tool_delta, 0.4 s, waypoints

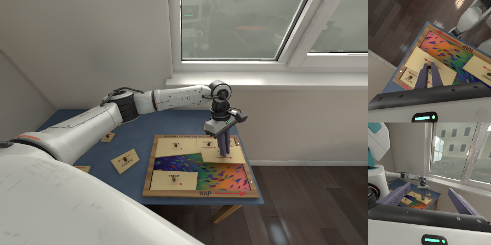R 435 64 -89, -47 13 87, 88 8 46, 128. L 168 466 282, 22 93 -28, -78 0 -63, 12. Base. Head 26 46. Camera 533, 0 72 70, 100 0 0

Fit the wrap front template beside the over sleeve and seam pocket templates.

L490502522500500500488 B500500500 E499499
